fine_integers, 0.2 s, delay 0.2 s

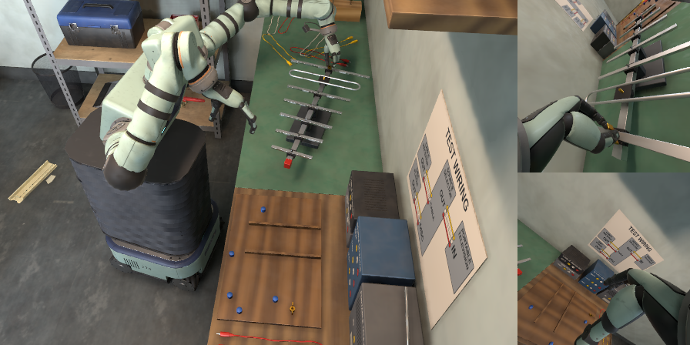R 484 -265 454, 0 0 -100, 100 0 0, 81, tips 13 -10 103, 18 89 104, 3 90 105. L 599 496 118, 1 0 -100, -72 70 -1, 3, tips 20 -30 103, 13 -53 105, 6 -37 55. Base. Camera 767 -949 1134, -20 62 -76, 95 30 -1
48401,-26453,45365,-22214,-22170,28,8060,1263,-1037,10329,1783,8901,10427,340,8965,10527,59925,49631,11805,-12190,28889,-118,253,1985,-2971,10288,1278,-5284,10499,554,-3684,5528,0,0,0

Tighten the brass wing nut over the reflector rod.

48393,-26465,45369,-22204,-22160,2,8060,1258,-1031,10331,1785,8895,10429,337,8960,10529,59630,49665,11896,-11712,29096,2,2068,1268,-1530,10508,1246,-6271,10544,557,-3642,6193,1,5,0
